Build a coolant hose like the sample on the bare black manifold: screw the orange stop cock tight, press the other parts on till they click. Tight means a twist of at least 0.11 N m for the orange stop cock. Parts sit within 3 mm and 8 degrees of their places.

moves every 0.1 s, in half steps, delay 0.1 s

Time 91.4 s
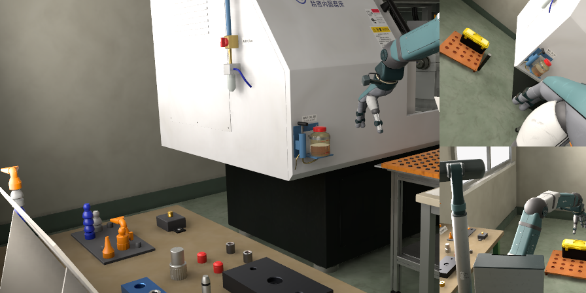C511 R607560612500600500479500598096t515488623i521606624m504606625e635496499

hold
R494500492502498500500
R481498483502496500500
R465496467506492502500
R450496454512490504500
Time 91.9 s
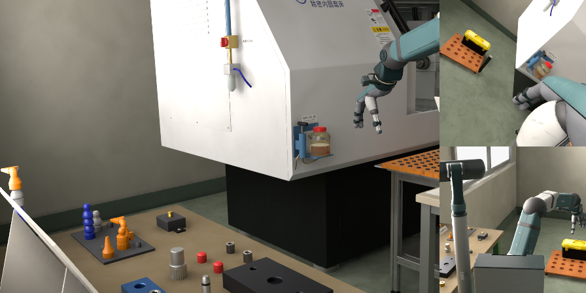C511 R604560610500600501477499597096t515488623i521606624m504606625e635495498

R438496438518486505500
R428498426522484507500
R423500420524482509500
R425500418524480511500
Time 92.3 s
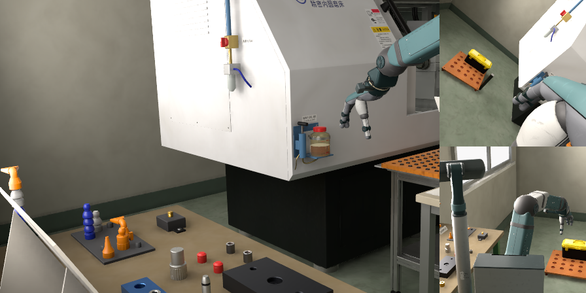C511 R591559597495599516467484593096t515488623i521606624m504606625e635491485

R427500416522480511500
R427500414520480511500
R427500414516480509500
R429500414512478508500
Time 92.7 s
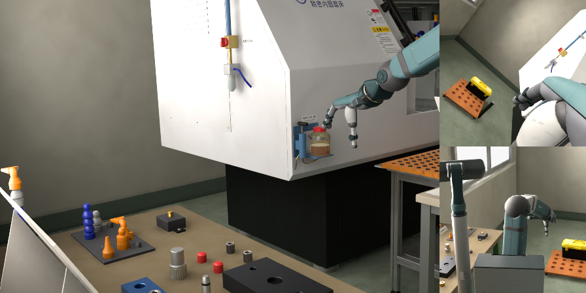C511 R574559578483593531455464582096t515488623i521606624m504606625e639487469

R429500414506478506500
R431500412502478502500
R433500410500478500500
R435500410498476500500
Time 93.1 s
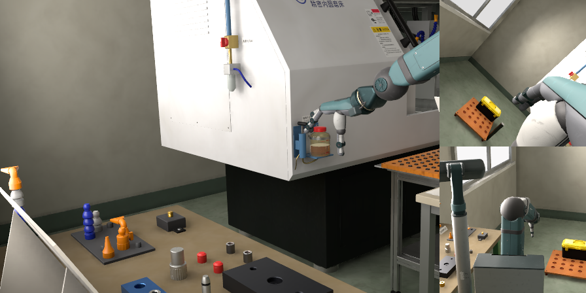C511 R562559563477592532444460573096t515488623i521606624m504606625e642487463

R437500408498476500500
R441500406498476500500
R443500404498476500500
R445500402498476500500
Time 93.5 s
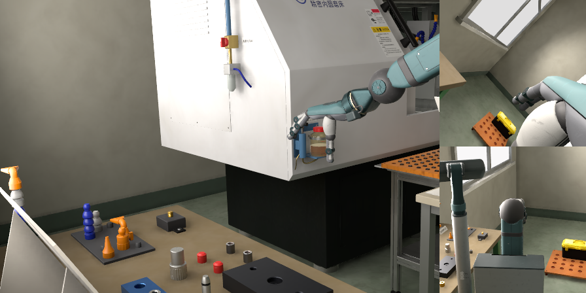C511 R549559542471592527432460561096t515488623i521606624m504606625e646487458

R447500400498476500500
R451500398498474500500
R453502397498474500500
R455500397498474500500
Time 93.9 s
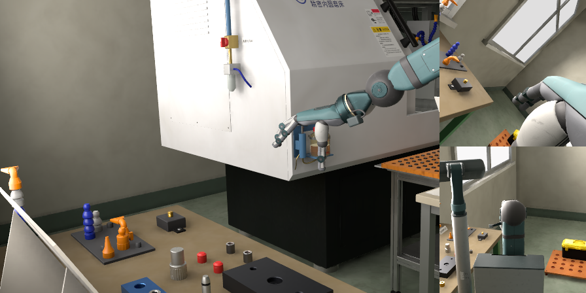C511 R540559524467592522423461550096t515488623i521606624m504606625e649487457

R459500395498474500500
R463500393498474500500
R467502391498474500500
R469502391498474500500
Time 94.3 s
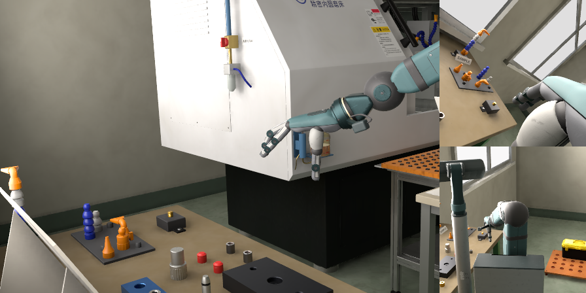C511 R532559500463592515414461533096t515488623i521606624m504606625e653487457

R471500391498474500500
R475500391498474500500
R481502397498474500500
R485502408498478500500
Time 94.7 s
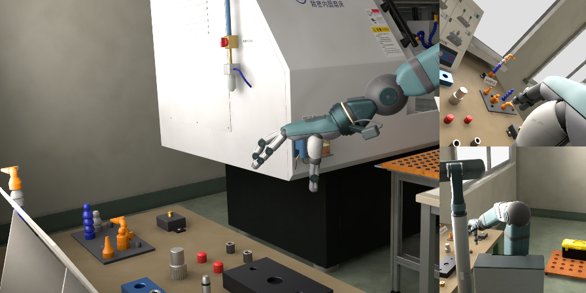C511 R527560479461592508410460516096t515488623i521606624m504606625e654487459

R490502428498482498500
R492502448498488498500
R495502468
hold
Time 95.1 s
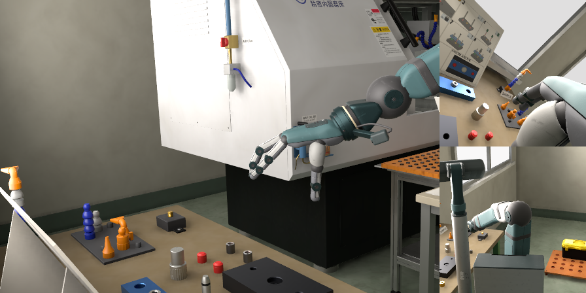C511 R526560468461592504408461509096t515488623i521606624m504606625e653487460

R500500494500498500500
R500500498
hold
B501500497
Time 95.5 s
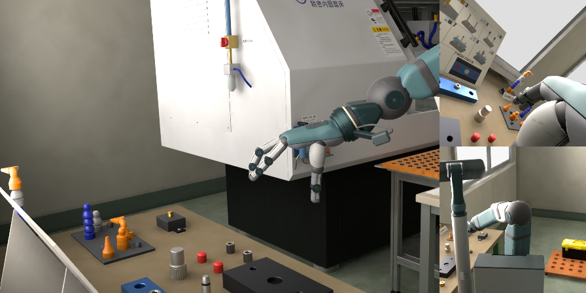C511 R525560467461592504408461508096t515488623i521606624m504606625e653487460

B505500489
B511500477
B516499464
R500500504 B521499453
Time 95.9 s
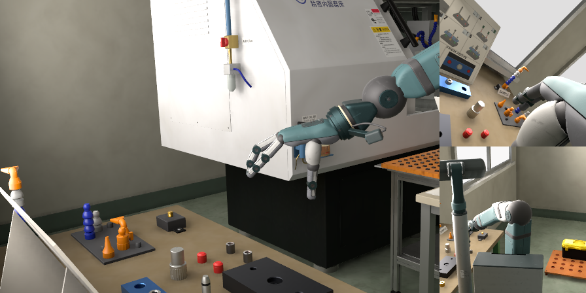C511 R524560478462592506409461514096t515488623i521606624m504606625e651487463

B525499445
B529498438
R498500502500500500500 B531498429
R500500502 B534498425
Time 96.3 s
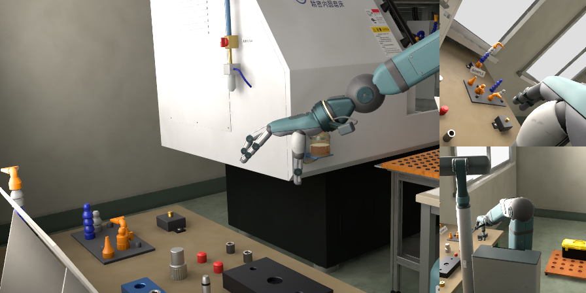C511 R523560510463592513413461530096t515488623i521606624m504606625e645487472

B536497422
B536497420
R500500502 B536497421
B535497424
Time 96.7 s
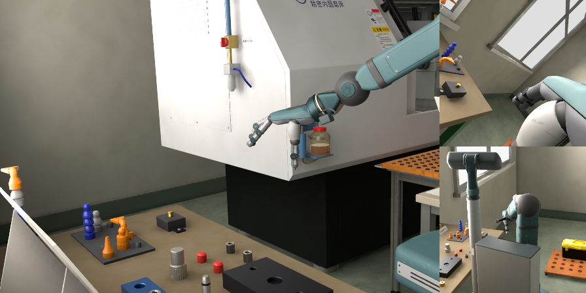C511 R531560551467592521422461549096t515488623i521606624m504606625e641487485

B534498427
B531498432
B528498438
B524498447
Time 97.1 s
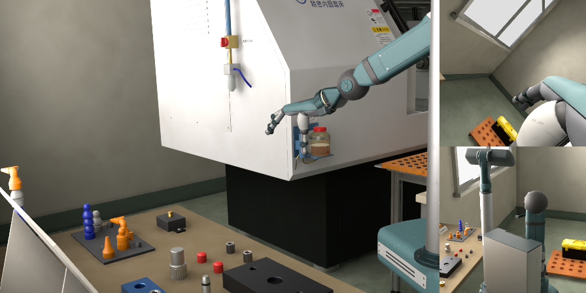C511 R545560584472592527434461564096t515488623i521606624m504606625e639487497

B520499458
R500500498 B515499469
B509499479
B504499490
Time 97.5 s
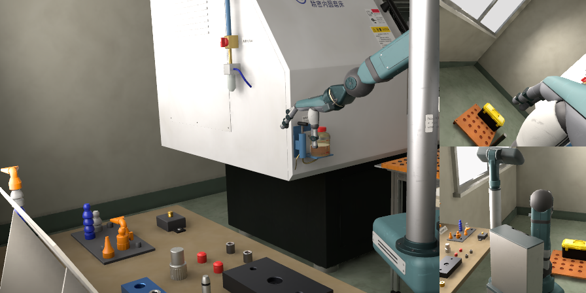C511 R554560598475592530440461570096t515488623i521606624m504606625e639487503

R500498498 B505499502
B512500513
B522500524
R498502502 B532500535
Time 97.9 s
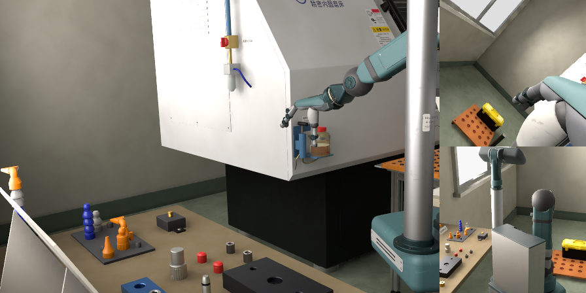C511 R552560601475592530439461569096t515488623i521606624m504606625e639487506

B542501547
R498502500500500500500 B550502557
B556503564
B562504569
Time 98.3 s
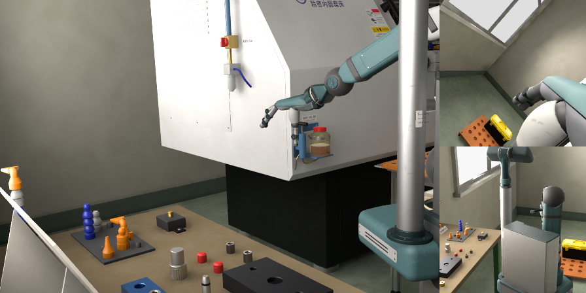C511 R535560608470592525429461559096t515488623i521606624m504606625e635487529

R500500498500500500500 B566505574
R498500500 B569505576
B571506576
B571506576
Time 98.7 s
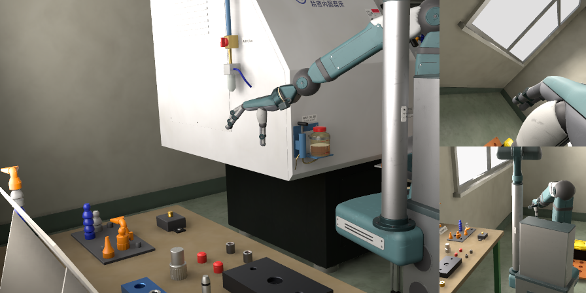C511 R509560612465592518418461542096t515488623i521606624m504606625e625487557

B570505573
B567505569
R500500500 B562505565
B556504559
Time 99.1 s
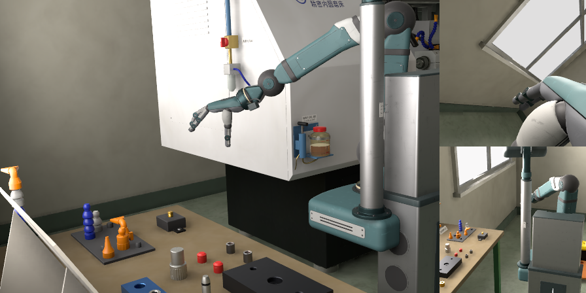C511 R484560612462592510411461524096t515488623i521606624m504606625e608487582

B549503549
B541503541
B532502532
R502498500 B523502521
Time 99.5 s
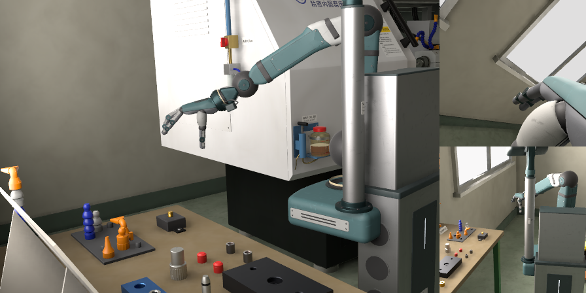C511 R468560609461592505409461512096t515488623i521606624m504606625e595487596

B513501511
hold
R502500500
hold
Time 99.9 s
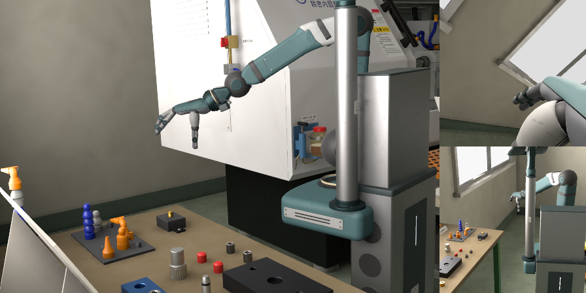C511 R466560609461592505409461511096t515488623i521606624m504606625e593487598

hold
hold
hold
hold
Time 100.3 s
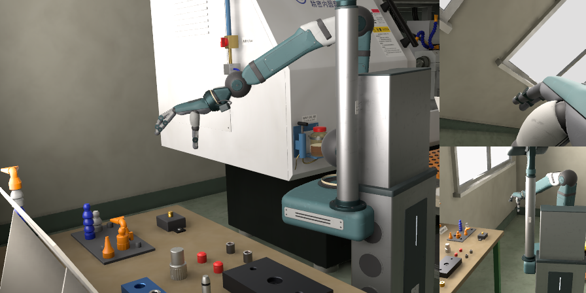C511 R466560609461592505409461511096t515488623i521606624m504606625e593487598

hold
R498496486500496500500t500510501i500490501m500489500 B500500500
R493494470500492500500t500512501i500488501m500488500
R488494448500488500500t500514501i500487500m500488500
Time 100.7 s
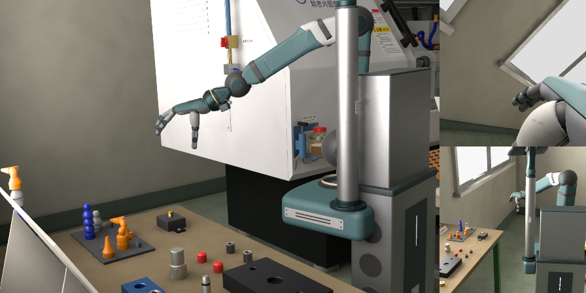C511 R465560606461592504408461508086t515496624i521596626m504598625e593487598

R484496428500482500500t500512500i500489500m500488500
R481500413500480500500t500512500i500488500m500488500
R479504401498478500500t500512500i500488500m500488500
R479504395498476500500t500511500i500488500m500488500
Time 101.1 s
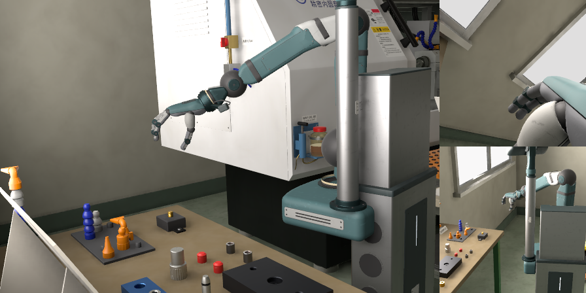C511 R461560590461592499408461495056t515511625i521582625m504583625e589487599

R479506393500476500500t500510500i500488500m500488500
R479506393498478502500t500509500i500489500m500488500
R479508393498478500500t500509500i500495500m500495500
R479510393498478500500t500503500i500496500m500495500
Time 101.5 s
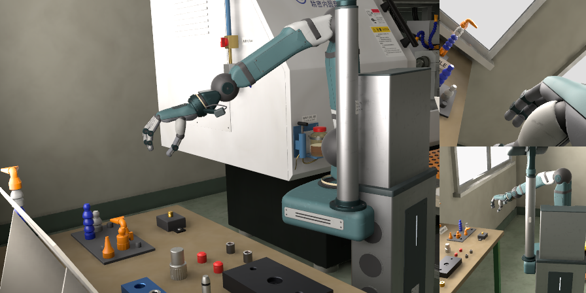C511 R456561568462592492410461480031t515523625i521568625m504569625e580487598

R479510393498480500500t500504500
R479510393500480498500t500503499i500496499m500498499
R479512393500480496500t501512497i500492498m500495498
R479514391504482490500t500501500i500501500m500499500
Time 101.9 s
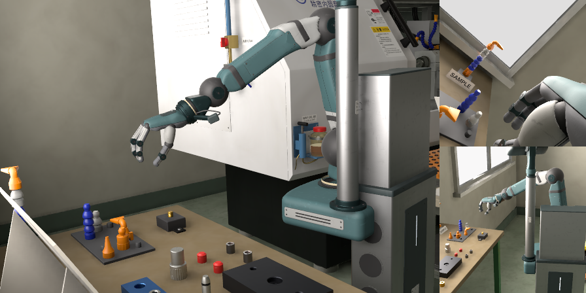C511 R451563547465593488413463468021t515529624i521564625m504566624e569488594

R477514391505482482500i500503501m500501501
R477514393509484476500
R477516397511486474500
R477520397513486474500
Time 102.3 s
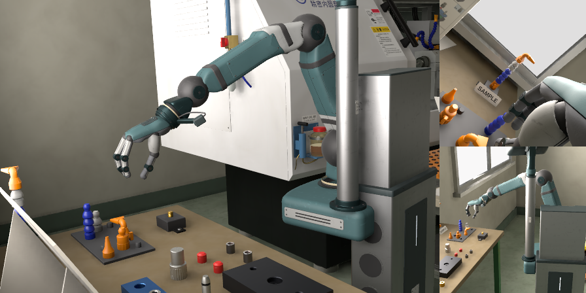C511 R447566528480597490413477457024t515527624i521566625m504567625e558491587

R479524399513486476500
R481528413511488480500
R486530430508492486500
R493528454504494492500
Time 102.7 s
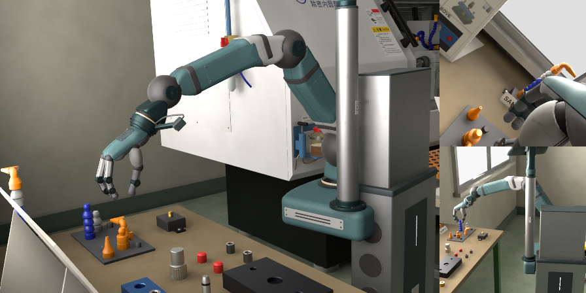C511 R443572508498600499415498447024t515527624i521566625m504567625e540503572

R497522474
R500512490500498500500
R500504496500500500500
R500500500
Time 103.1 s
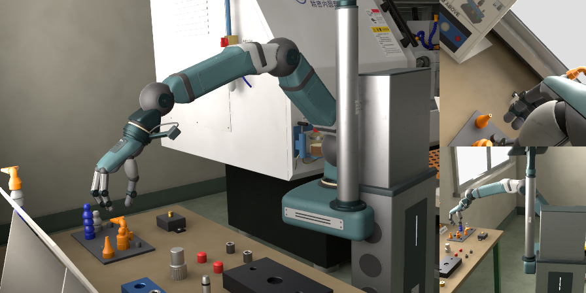C511 R442576505500600500416500446024t515527624i521566625m504567625e538506570

hold
hold
hold
R500510502
R500522506
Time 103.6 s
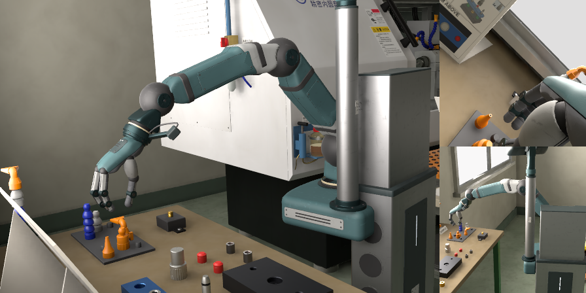C511 R442576505500600500416500446025t515527624i521566625m504567625e538506570

R498534508500502500500
R498542508
R498544504
R500542502
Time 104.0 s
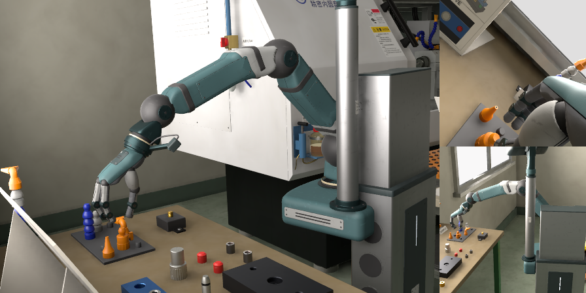C511 R442585506500600500415500447025t515527624i521566625m504567625e536507570

R502532500
R500522500
R500512500
hold
